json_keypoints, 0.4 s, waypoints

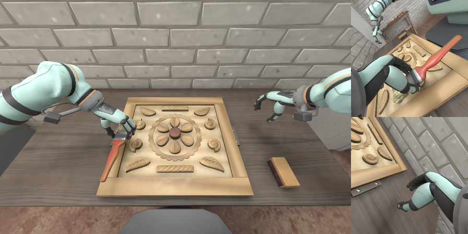R 466 -308 110, 0 0 -100, 95 32 0, 44, tips 13 11 105, 17 67 106, 3 67 106. L 382 168 102, -22 -1 -98, 1 100 -1, 35, tips 12 -13 105, 17 -60 105, 3 -60 106. Base. Head 0 40. Camera 182 0 452, 62 0 -79, 0 -100 0
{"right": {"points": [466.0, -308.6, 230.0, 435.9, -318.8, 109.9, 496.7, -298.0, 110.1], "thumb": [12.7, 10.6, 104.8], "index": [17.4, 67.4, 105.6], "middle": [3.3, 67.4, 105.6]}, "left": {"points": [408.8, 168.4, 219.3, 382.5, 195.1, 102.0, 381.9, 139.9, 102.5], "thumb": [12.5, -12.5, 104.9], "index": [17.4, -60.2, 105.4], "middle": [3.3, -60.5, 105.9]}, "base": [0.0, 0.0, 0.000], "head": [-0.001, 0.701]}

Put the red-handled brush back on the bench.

{"right": {"points": [466.1, -308.4, 230.1, 435.9, -318.7, 110.1, 496.8, -298.0, 110.2], "thumb": [12.8, 10.0, 104.8], "index": [17.3, 67.0, 105.5], "middle": [3.3, 67.5, 105.5]}, "left": {"points": [397.2, 279.4, 189.2, 391.8, 299.8, 69.3, 390.5, 259.6, 69.3], "thumb": [13.0, -24.5, 103.5], "index": [17.0, -52.6, 103.4], "middle": [3.6, -56.2, 104.0]}, "base": [-0.1, -0.1, 0.000]}
